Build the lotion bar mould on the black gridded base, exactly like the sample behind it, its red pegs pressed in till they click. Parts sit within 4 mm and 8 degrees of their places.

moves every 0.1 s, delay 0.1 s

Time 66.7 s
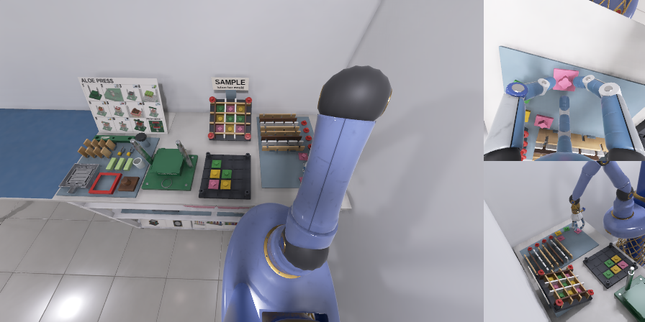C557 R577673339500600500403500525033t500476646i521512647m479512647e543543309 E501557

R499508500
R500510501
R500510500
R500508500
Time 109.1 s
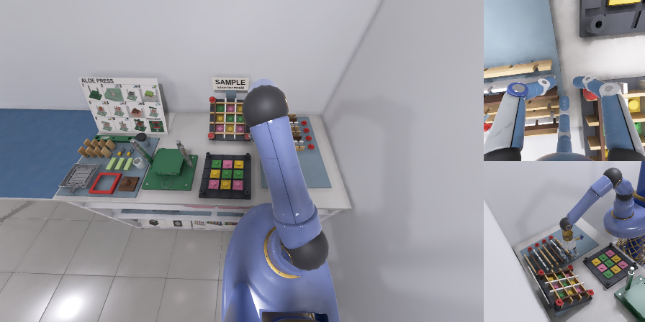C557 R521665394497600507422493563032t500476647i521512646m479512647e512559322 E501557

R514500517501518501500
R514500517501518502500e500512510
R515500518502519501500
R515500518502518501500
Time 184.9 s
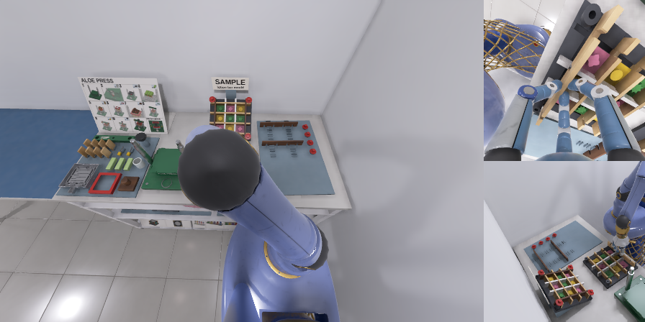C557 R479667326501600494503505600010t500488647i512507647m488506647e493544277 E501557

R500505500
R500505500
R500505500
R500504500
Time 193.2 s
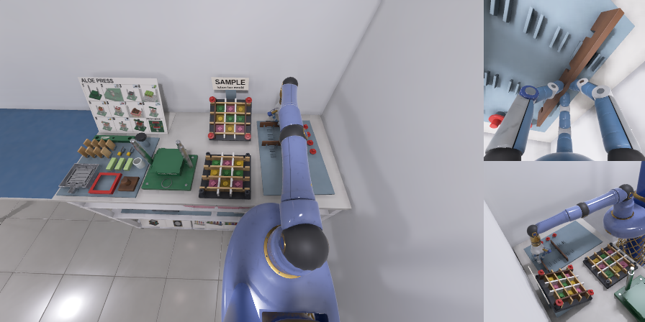C557 R554674435500600510499490600011t500490646i513509647m487509647e545611348 E501557

R500475500
R500467498
R498473493
R495485486
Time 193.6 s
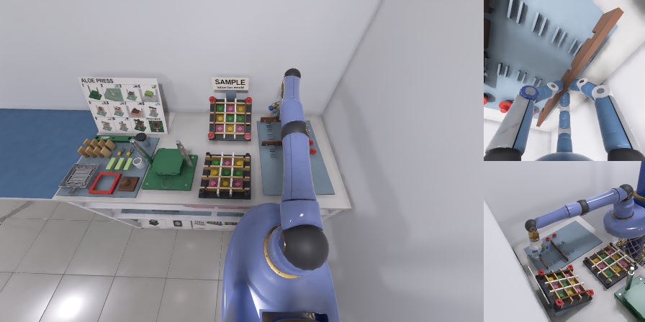C557 R554663435500599510499490599011t500490647i513508647m487508647e545607348 E501557

R493491482
R495493481
R494493481500499499500e476471488
R489494471500493499500e472464482
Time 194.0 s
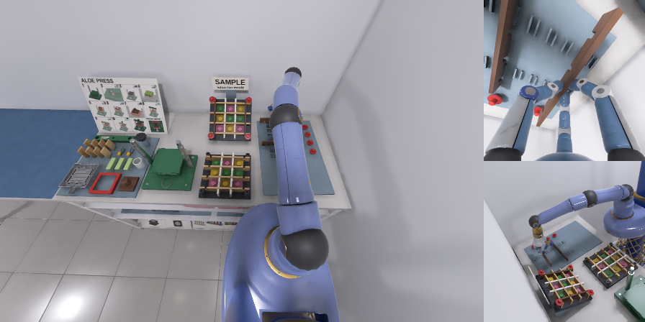C557 R552660427499599510499490599011t500490647i513508647m487508647e532587344 E501557

R486497458499488499500e471457475
R484499453499484500500e477458472
R484499455498482500500
R484500459498482499500
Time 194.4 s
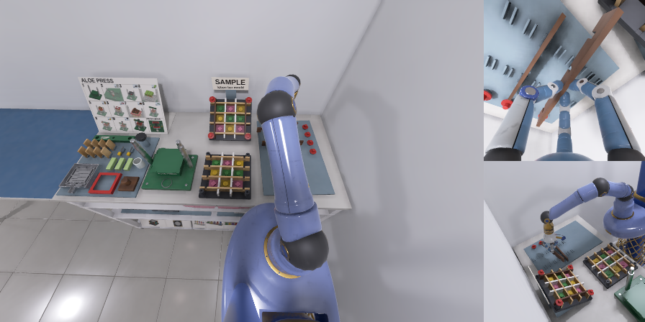C557 R545659410498599511479489597011t500490647i512508647m487508647e521570333 E501557

R485500462498482499500
R484499466498482499500
R482499469498482499500
R479500471498482500500
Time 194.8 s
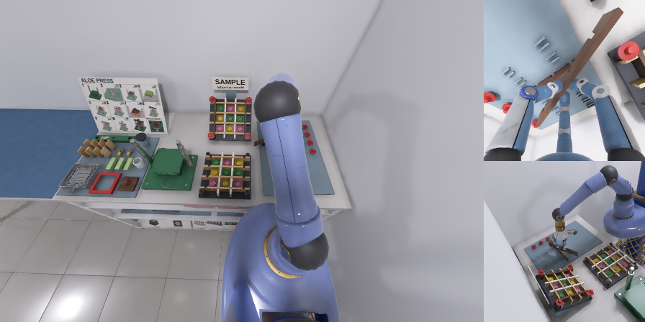C557 R538659393497600509453491588010t500490647i512508647m488508647e518557322 E501557

R478500473499482500500
R477500476499482500500
R475500477498482499500
R474500479498483499500e492491485
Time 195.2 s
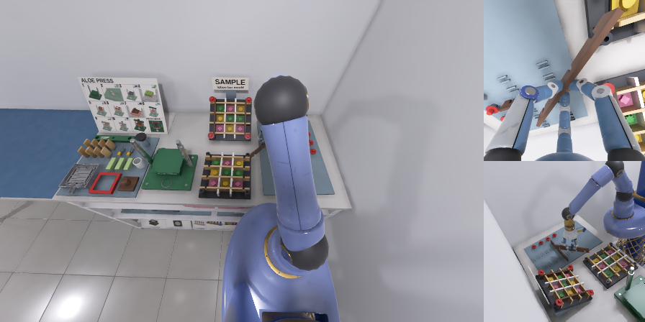C557 R528659382495600507431492572010t500490647i512508647m488508647e517550314 E501557

R472499480499482500500e493492486
R471500480499482500500
R470500481499482500500
R468499483499483500500
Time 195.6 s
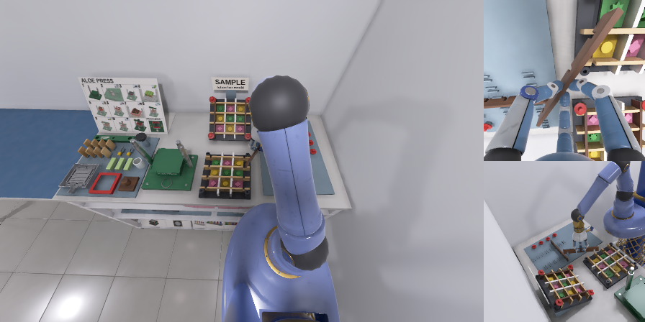C557 R516659372494600504414493551010t500490647i512508647m488508647e514546307 E501557

R466500483499483500500
R463500483499482500500
R461500483499482500500
R457500483499482500500
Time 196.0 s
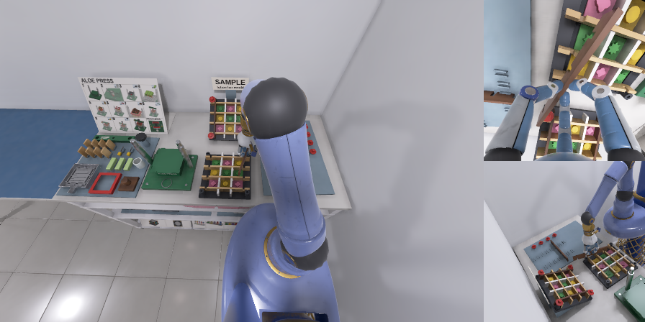C557 R501659365494600502404494526010t500490647i512508647m488508647e512544302 E501557

R453500482499484500500e484502490
R451500482499488500500
R450500481500493500500
R451499482500497500500
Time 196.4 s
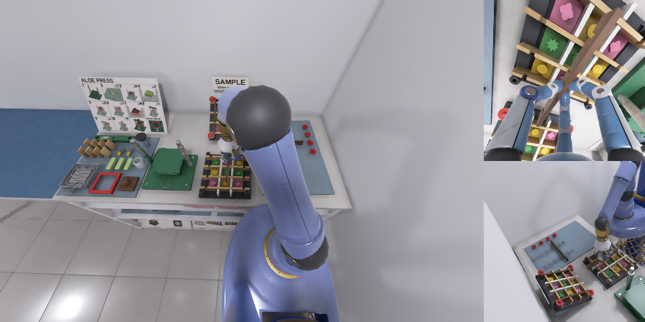C557 R483659358494600500400494506010t500489647i512508647m488508647e505545298 E501557

R452499483
R459502485
R468505488
R480506492
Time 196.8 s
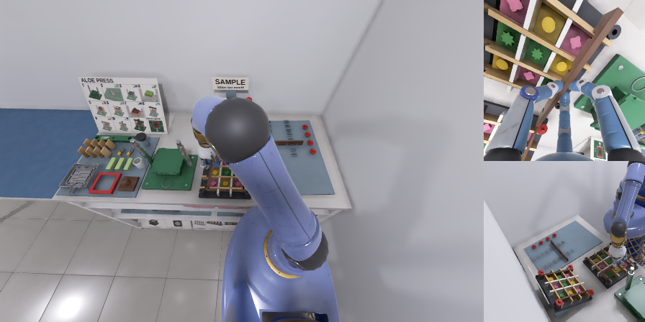C557 R461660349495600499400495504010t500489647i512508647m488508647e498547295 E501557

R490507496
R496504499
R499501500500499501500
hold
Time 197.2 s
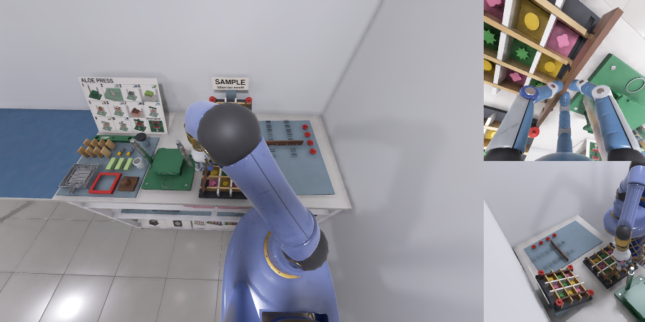C557 R457662348495600499400495504010t500489647i512508647m488508647e495549294 E501557

hold
hold
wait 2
R500500500500500498500
R500501499500500495500e489505495
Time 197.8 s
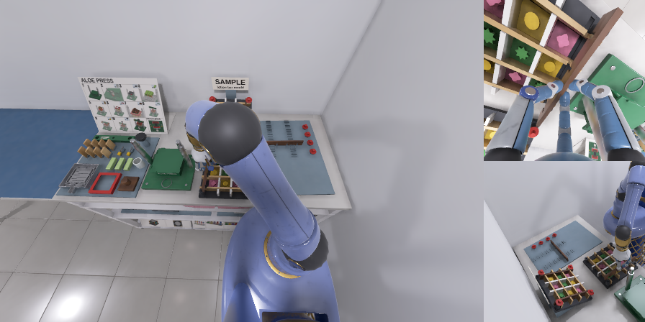C557 R457662348494600499400494503010t500489647i512508647m488508647e495549295 E501557

R500502499501500494500
R500504499
R500505500
R500505500
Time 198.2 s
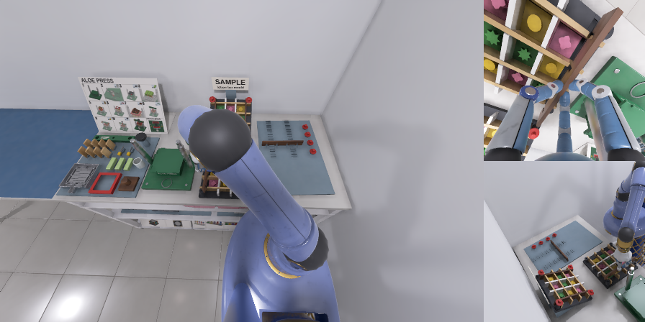C557 R457663348500600500400500503010t500489647i512508647m488508647e491550293 E501557

R500505500
R500505500
R500505500
R500505500
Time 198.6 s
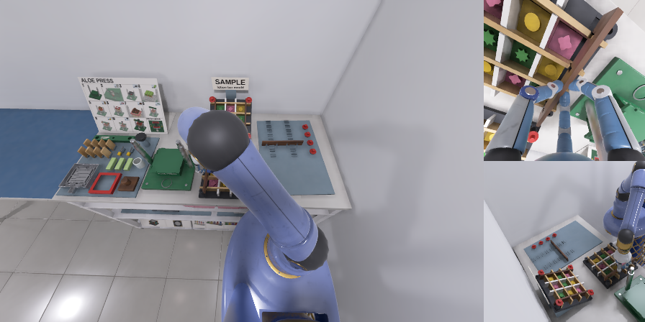C557 R457666348500600500400500503010t500489647i512508647m488508647e490552294 E501557

R501505500
R501505500
R500505500
R500505500
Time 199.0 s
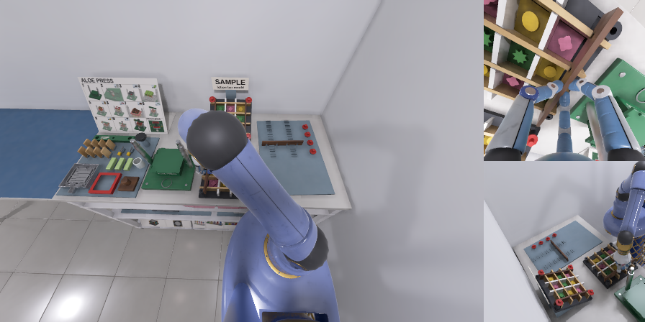C557 R457668348500600500400500503010t500489647i512508647m488508647e489553295 E501557

R500505500
R500505500
R500505500
R500505500
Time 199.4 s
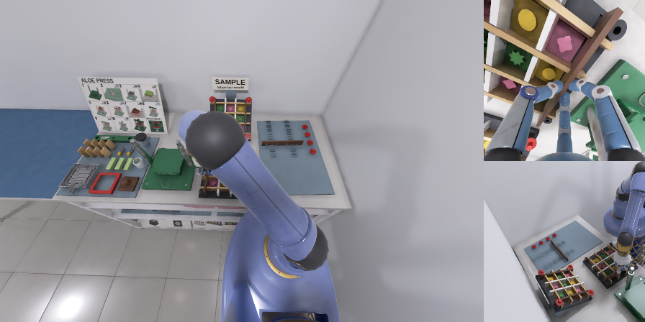C557 R457671348500600500400500503010t500489647i512508647m488508647e489554296 E501557

R500505500
R500505500
R500504500
R500503500
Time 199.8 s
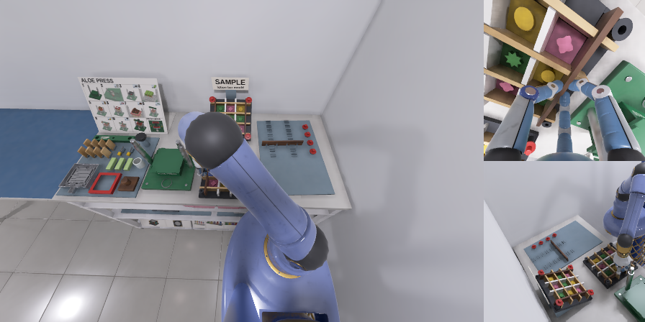C557 R457673348500600500400500503010t500489647i512508647m488508647e488555297 E501557

Rm500499500
Ri497491497m501498500
Rm501496500
Rm501494499
Rm502491498
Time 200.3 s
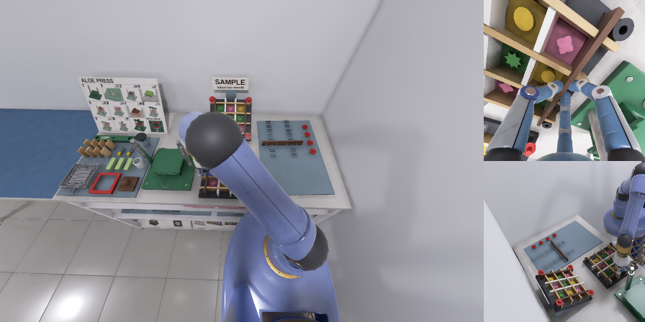C557 R457673348500600500400500503010t500490647i511508646m488509647e488555297 E501557

Rt500508496i498495498m501496499
Rt500501500i500499500m500500499
Rt500499500i501500500m499501500
Rt500499500i502501500m498501500
Rt500499499i503501500m497501500
R500501499t500498499i504502500m496502500
